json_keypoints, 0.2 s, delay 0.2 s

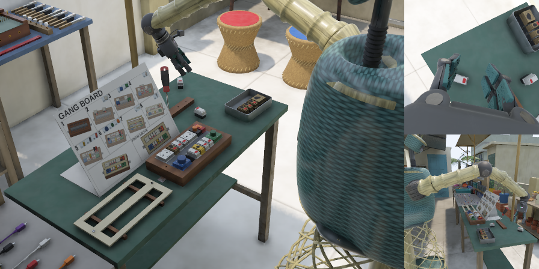R 855 -457 907, -44 -29 -85, -57 82 2, 58. Base. Camera -111 1146 1905, 39 -71 -59, -88 -47 -2
{"arm": {"points": [907.8, -423.0, 1008.7, 876.8, -489.2, 905.9, 832.7, -425.3, 907.4]}, "base": [0.0, 0.0, 0.000]}

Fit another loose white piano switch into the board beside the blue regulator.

{"arm": {"points": [927.1, -428.7, 995.0, 893.8, -495.1, 893.1, 852.0, -429.6, 893.6]}}
